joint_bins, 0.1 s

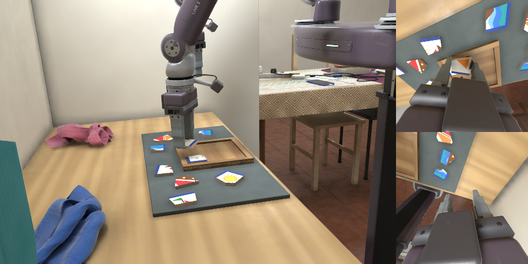R joints 22 24 28 101 -1 28 -52, 400 -325 190, -1 0 -100, 52 -86 0, 51. L joints -30 58 21 69 0 31 -1, 472 -47 66, 1 -1 -100, -50 -86 0, 49. Torso joints 778. Base. Camera 575 809 345, -15 -94 -29, -98 18 -5

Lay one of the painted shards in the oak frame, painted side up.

118 136 128 121 128 126 122 138 126 121 135 138 127 119 91 127 128 128 128 128
